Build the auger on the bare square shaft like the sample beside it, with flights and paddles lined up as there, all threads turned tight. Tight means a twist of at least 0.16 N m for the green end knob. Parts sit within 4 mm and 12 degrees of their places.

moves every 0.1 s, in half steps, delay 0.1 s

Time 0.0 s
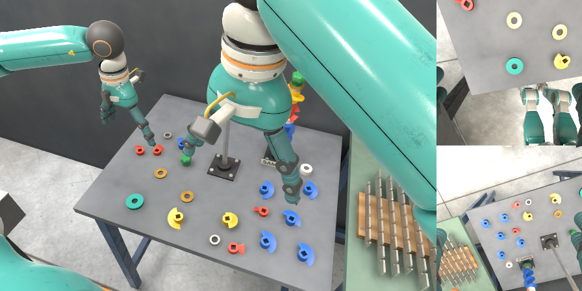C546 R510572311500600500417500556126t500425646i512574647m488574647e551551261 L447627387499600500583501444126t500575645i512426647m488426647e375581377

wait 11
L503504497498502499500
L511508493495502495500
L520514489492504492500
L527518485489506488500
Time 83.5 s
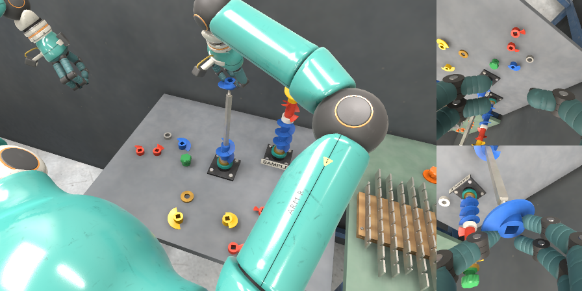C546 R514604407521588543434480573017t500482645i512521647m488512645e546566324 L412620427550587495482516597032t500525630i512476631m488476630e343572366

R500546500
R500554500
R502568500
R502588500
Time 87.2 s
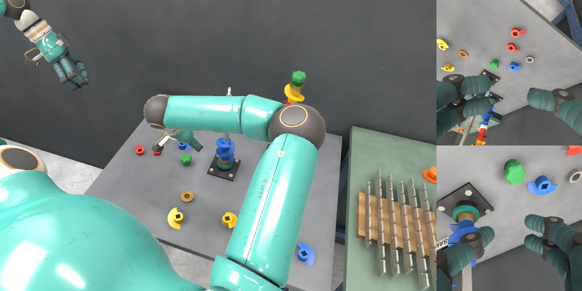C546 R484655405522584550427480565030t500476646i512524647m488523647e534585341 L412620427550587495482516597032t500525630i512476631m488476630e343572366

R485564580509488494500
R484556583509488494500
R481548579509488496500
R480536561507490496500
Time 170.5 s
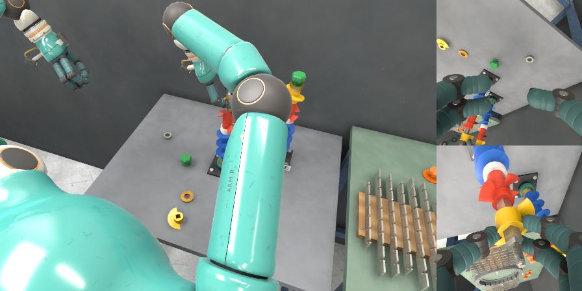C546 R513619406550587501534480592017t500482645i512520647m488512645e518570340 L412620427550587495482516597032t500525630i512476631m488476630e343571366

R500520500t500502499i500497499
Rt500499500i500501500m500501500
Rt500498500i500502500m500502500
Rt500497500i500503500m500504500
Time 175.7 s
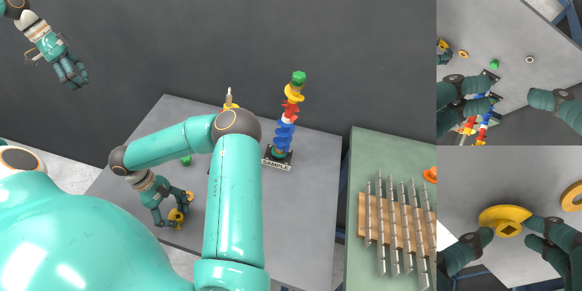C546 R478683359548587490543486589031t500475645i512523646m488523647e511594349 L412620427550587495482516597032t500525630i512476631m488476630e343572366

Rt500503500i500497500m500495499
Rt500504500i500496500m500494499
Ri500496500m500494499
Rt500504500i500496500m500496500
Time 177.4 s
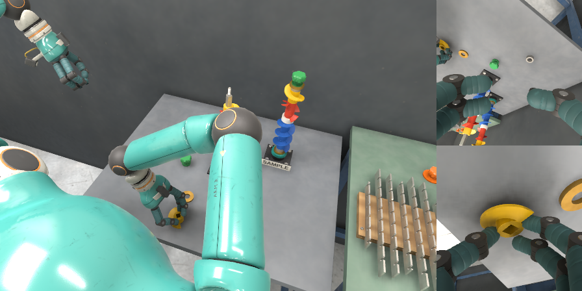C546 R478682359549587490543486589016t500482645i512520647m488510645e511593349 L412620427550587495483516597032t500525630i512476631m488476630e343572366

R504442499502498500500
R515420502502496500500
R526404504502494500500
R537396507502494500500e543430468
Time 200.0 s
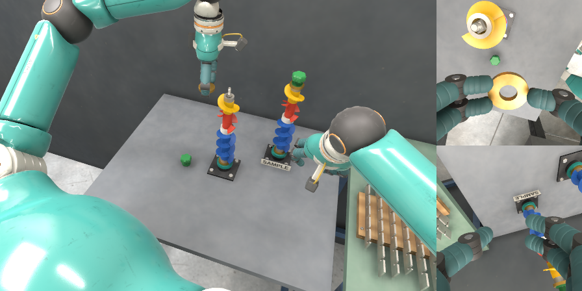C546 R557620353510587549413484547033t500475645i512525647m488524646e579582257 L499602400499600500493500400030t500525630i512478631m488477631e426566401

L547500540
L533510533
L517508518
hold
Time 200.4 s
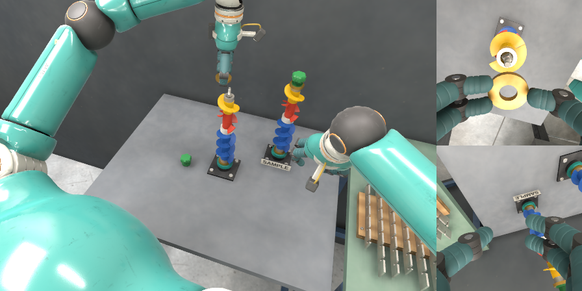C546 R557620353510587549413484547033t500475645i512525647m488524646e579582257 L508602408499600500493500400030t500525630i512478631m488477631e438567397

hold
hold
L515512500
L527526499498500499500
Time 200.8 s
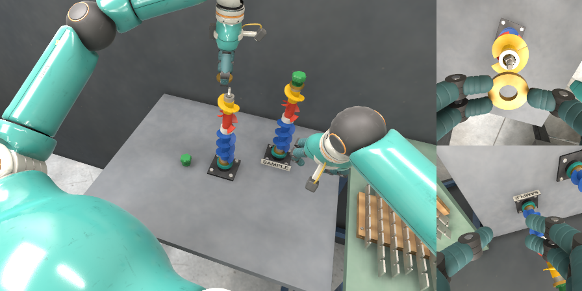C546 R557620353510586549413484547033t500475645i512525647m488524646e579582257 L509602408499600500493500400030t500525630i512478631m488477631e439567397

L520532499
L508530500
L500530500
L498534500
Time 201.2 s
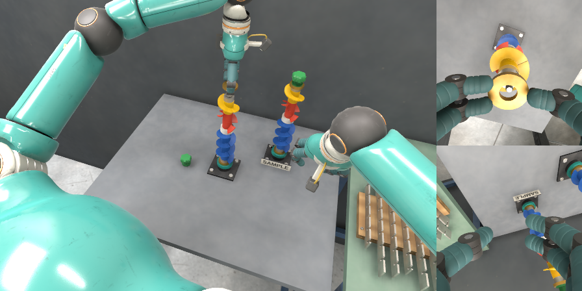C546 R557620353510587549413484547033t500475645i512525647m488524646e579582257 L512609407500600499493499400030t500525630i512478631m488477631e441570398

L500532500
L500524500t500495498i500504499m500504499e497504505
L500512500t500498499i500501499m500501499
Lt500501500i500499500m500499500
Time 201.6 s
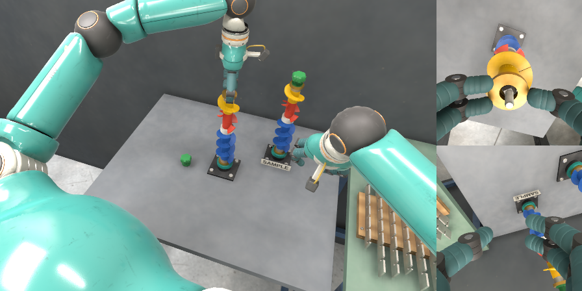C546 R557620353510587549413484547033t500475645i512525647m488524646e579582257 L512615407500600499493499400030t500525630i512478631m488477631e440573400

L500502500t500502500i500498500m500498500
Lt500504500i500496500m500496500
L500500500t500505500i500494500m500494500
hold
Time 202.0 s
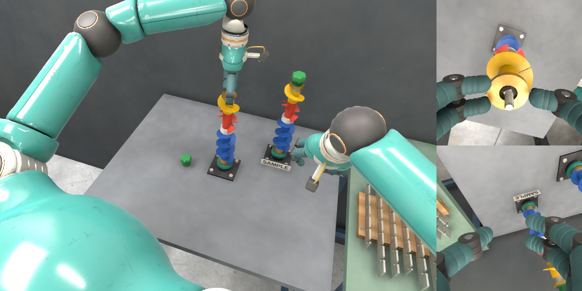C546 R557620353510586549413484547033t500475645i512525647m488524646e579582257 L512615407500600499493499400036t500528630i512475631m488475631e440573400

Lt500502500
Lm500499500
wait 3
L500490500
L500478500
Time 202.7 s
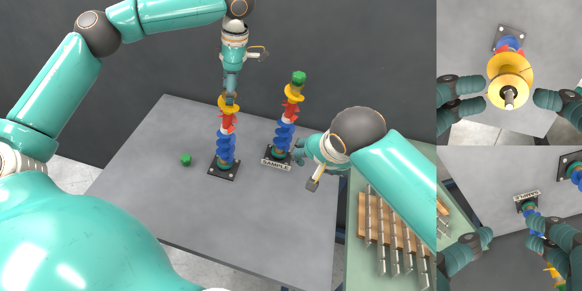C546 R557620353510586549413484547033t500475645i512525647m488524646e579582257 L512615407500600499493499400042t500530630i512471631m488471631e440573400

L500462500
L500452498
L498450492500496500500
L495454481500490500500t500499500m500501500
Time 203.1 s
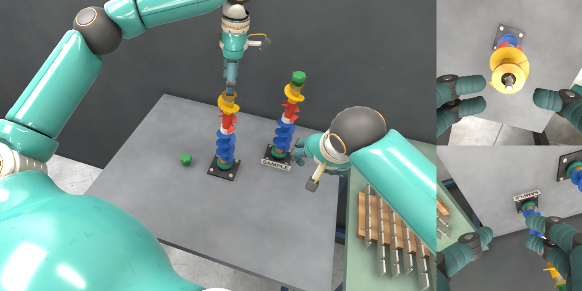C546 R557620353510586549413484547033t500475645i512525647m488524646e579582257 L512606407500600499493499400042t500530630i512471631m488471631e441570398

L487452458500480502500
L477450434500474502500e476460486
L467452420500470500500e466456488
L461458413500468500500e462460489
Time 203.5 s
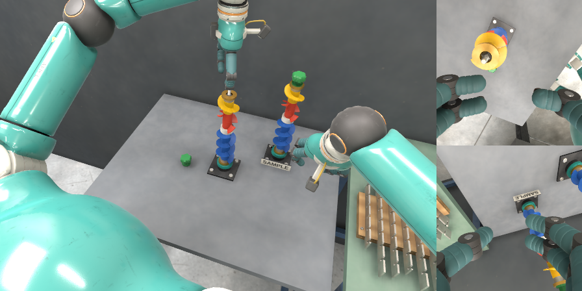C546 R557620353510586549413484547033t500475645i512525647m488524646e579582257 L508596396500600499509499400041t500530630i512471631m488472631e439564395

L457472412500470500500e461468491
L453486415500472500500e457472494
L454510431500474502500e459482500
L454528450500478502500
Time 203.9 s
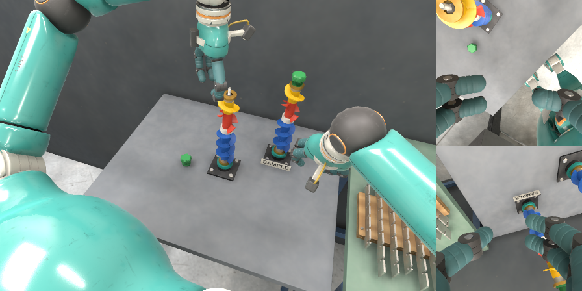C546 R557620353510587549413484546033t500475645i512525647m488524646e579582257 L499591378500600500530500405041t500530630i512471631m488472631e430556393

L458556474498478500500
L461576493498476500500
L466590513500476500500
L469594524500478500500
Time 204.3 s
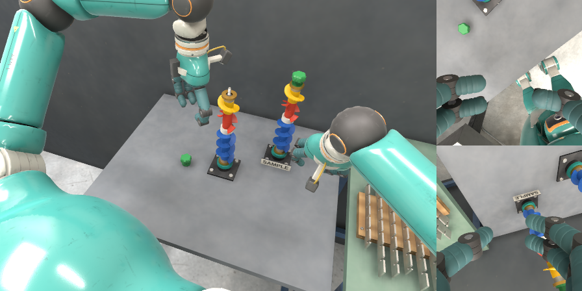C546 R557620353510586549413484546033t500475645i512525647m488524646e579582257 L490604374500600500546500411041t500530630i512471631m488472631e421557397

L476596535500478500500e468534527
L479596540500478500500e473532523
L483596546500480500500
L486592549500480500500
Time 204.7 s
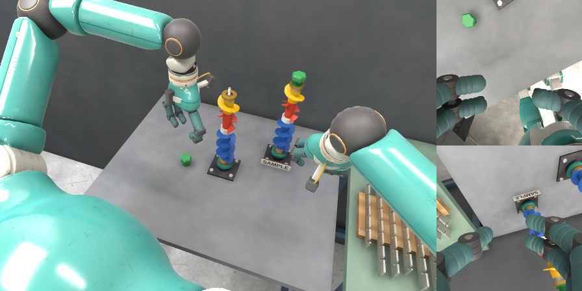C546 R557620353510586549413484546033t500475645i512525647m488524646e579582257 L485625381500600500560500420041t500530630i512471631m488472631e414565403

L488594551500482500500
L491592552500484500500
L491590552500486500500
L491590554500486500500e494538516
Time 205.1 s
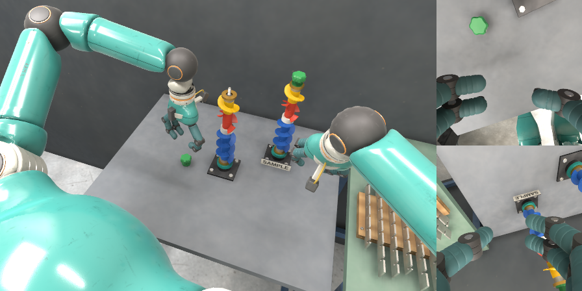C546 R557620353510586549413484547033t500475645i512525647m488524646e579582257 L483645393499600499570500428041t500530630i512471631m488472631e411574408

L493590555502488500500e495534514
L495588555502490500500
L495586553500492500500
L496582550500494500500
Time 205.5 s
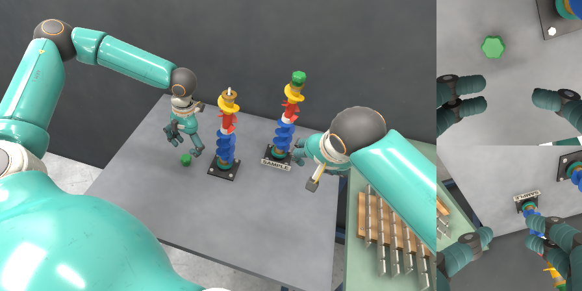C546 R557620353510586549413484547033t500475645i512525647m488524646e579582257 L481665405499600499576500435041t500530630i512471631m488472631e410583412

L497564538
L500544523502498500500
L501522510
L500508502
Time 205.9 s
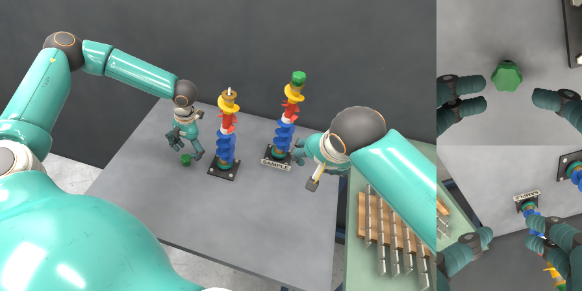C546 R557620353510586549413484547033t500475645i512525647m488524646e579582257 L481677412499600500577500436041t500530630i512471631m488472631e411591414

hold
hold
L500510500500502498500
L500522502
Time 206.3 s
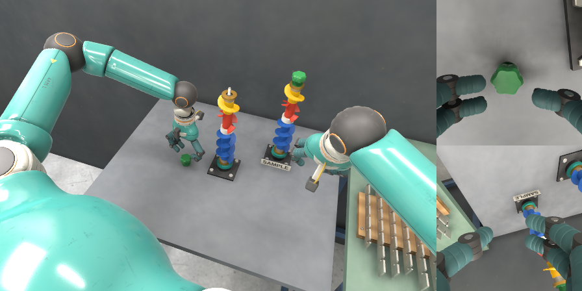C546 R557620353510586549413484547033t500475645i512525647m488524646e579582257 L481678412499600500577500436041t500530630i512471631m488472631e412592414

L499530502
L500530500e509512502
L500526500e508506500
L502518500
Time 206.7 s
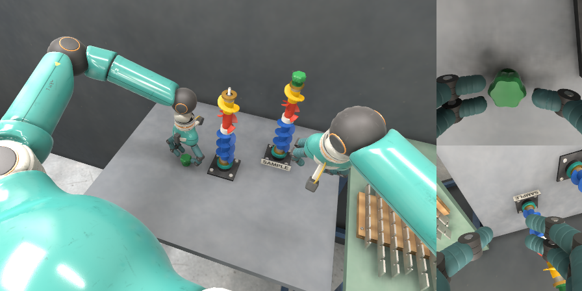C546 R557620353510586549413484547033t500475645i512525647m488524646e579582257 L481684412500600499577500436041t500530630i512471631m488472631e412595414

L500510500
hold
L500500500
Lt500496500i500504500m500504500
Lt500492500i500508500m500507500
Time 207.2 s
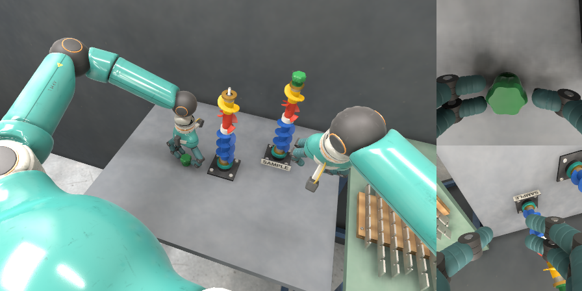C546 R557620353510587549413484547033t500475645i512525647m488524646e579582257 L481686412500600500577500436041t500530630i512471631m488472631e413595415

Lt500497499i500502499m500502499
Lt500499500i500503500m500503500
Lt500503500i500505500m500501500
Lt500503500i500505500m500500501
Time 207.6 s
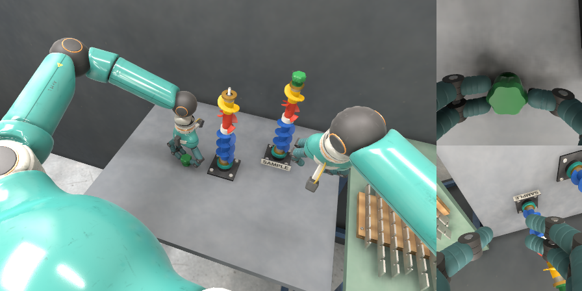C546 R557620353510587549413484547033t500475645i512525647m488524646e579582257 L481686412500600500577500436032t500525629i512476630m488476630e413595414

Li500505500m500499500
Lt500496499i500501499m500503499
Lt500492498i500502498m500506498
Lt500494499i500501499m500504499
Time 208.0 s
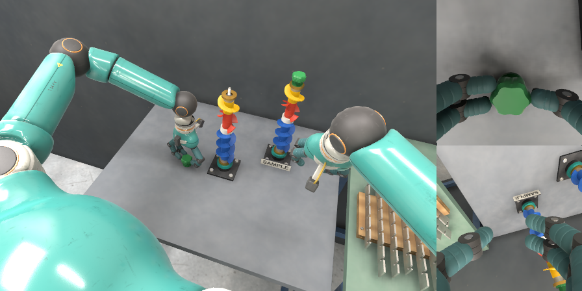C546 R557620353510586549413484547033t500475645i512525647m488524646e579582257 L481686412500600500577500436032t500527629i512480630m488476631e413595414

Lt500495499i500503499m500504499
Lt500495498i500504498m500505498
Lt500494498i500505498m500506498
hold
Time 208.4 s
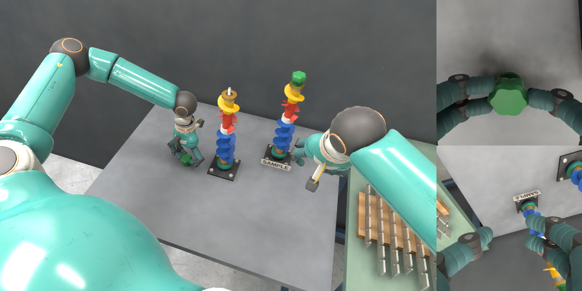C546 R557620353510586549413484547033t500475645i512525647m488524646e579582257 L481686412500600500577500436027t500524629i512480630m488478630e413595414

Lt500493497i500506498m500507497
L500498500
L500490500i500507498m500508497
L500476500
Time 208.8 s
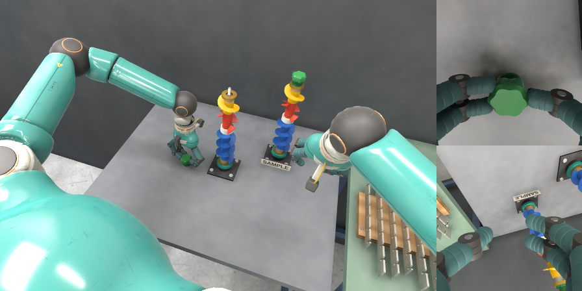C546 R557620353510586549413484547033t500475645i512525647m488524646e579582257 L481685412500600500577500436027t500523629i512481630m488478630e413595414

L500460500t500492497
L500444498
L503420495
L506402490499498502500
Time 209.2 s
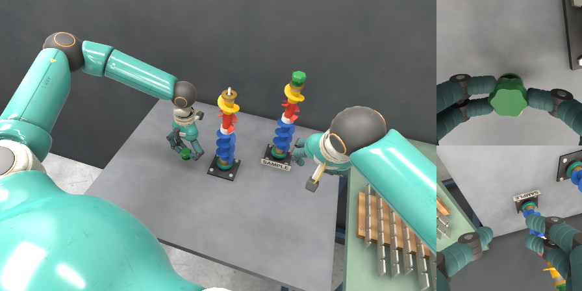C546 R557620353510586549413484547033t500475645i512525647m488524646e579582257 L481675412500600500577500436026t500523629i512481630m488479630e411592414

L507394486t500491496i500507497m500508497e496446484
L509392485499498502500
L509390485499498504500m500509497
L506392484
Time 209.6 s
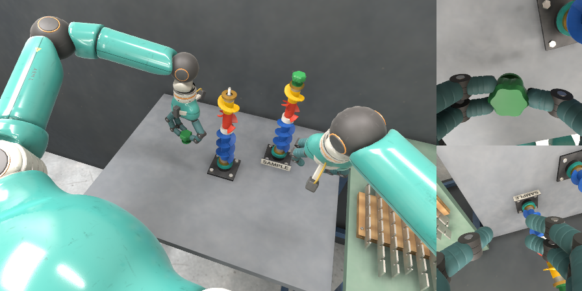C546 R557620353510586549413484547033t500475645i512525647m488524646e579582257 L483652409499600499578500437026t500523629i512481630m488479630e410581411

L506392484499498502500
L505390488499498502500t500490496e507452478
L506390490499498502500
L504392491499498502500
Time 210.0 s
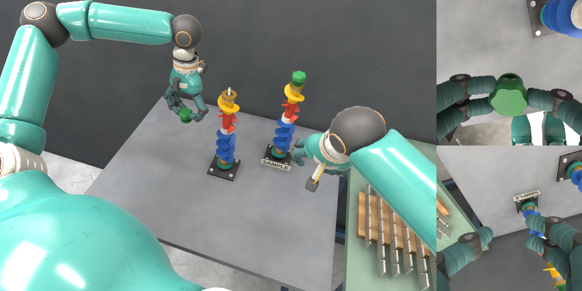C546 R557620353510587549413484547033t500475645i512525647m488524646e579582257 L484629406497600498578501438026t500523629i512481630m488479630e410572407

L503392497499498502500
L507394502499498504500
L514408507
L526428512499500502500
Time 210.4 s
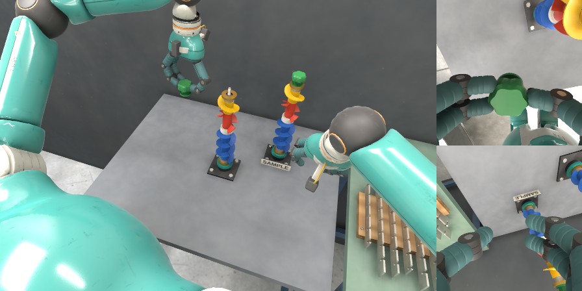C546 R557620353510586549413484547033t500475645i512525647m488524646e579582257 L485604405495600497579502439026t500523629i512481630m488479630e416563401

L545458515e559484479
L565480512500498502500
L585498503500498502500
L594510495499498502500
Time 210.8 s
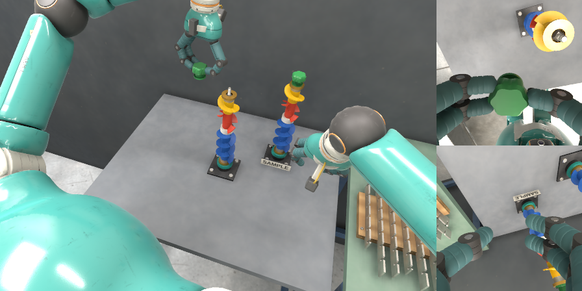C546 R557620353510587549413484547033t500475645i512525647m488524646e579582257 L496597408494600496580503440026t500523629i512481630m488479630e426560398

L579512492
L552508493
L526502496
hold
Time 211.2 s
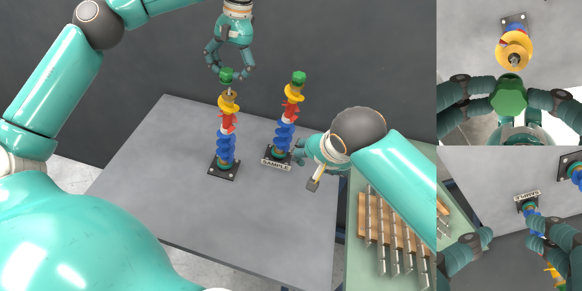C546 R557620353510587549413484547033t500475645i512525647m488524646e579582257 L510600406493600496580503440026t500523629i512481630m488479630e444564391

L500500502
hold
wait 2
L504514507504500499500
L510528514505500497500
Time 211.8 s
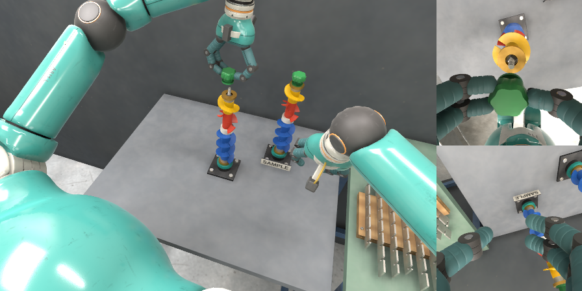C546 R557620353510586549413484547033t500475645i512525647m488524646e579582257 L511600406493600496580503440026t500523629i512481630m488479630e446564391

L507530513
L503520505
L500514500
L500512498
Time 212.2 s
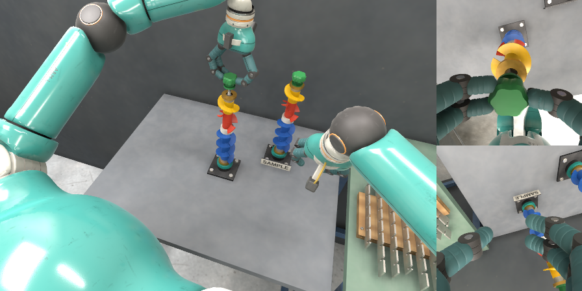C546 R557620353510587549413484547033t500475645i512525647m488524646e579582257 L512605408494600498580503440026t500523629i512481630m488479630e445566393

L500512500e496498501
L500514500
L500516500
L500518500500506500500
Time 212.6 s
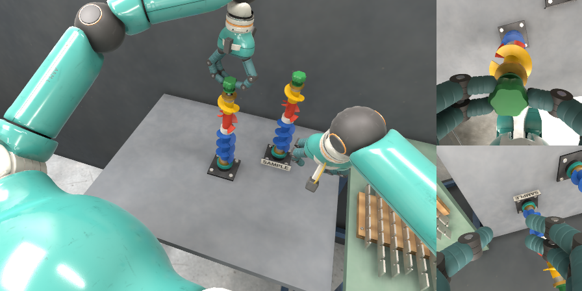C546 R557620353510587549413484547033t500475645i512525647m488524646e579582257 L512608408494600498580503440026t500523629i512481630m488479630e444566393

L500512500500544500500
L500510500498586500500
L498510500498606500500e498506507
L498510500498610500500
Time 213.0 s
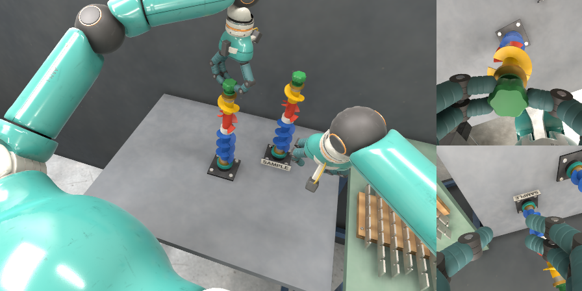C546 R557620353510586549413484547033t500475645i512525647m488524646e579582257 L512609408495600500558503419026t500523629i512481630m488479630e444568395

L498508500500612500500
L499510502499612502500
L499510502499610502500e490512511
L499510502498610500500e486508512
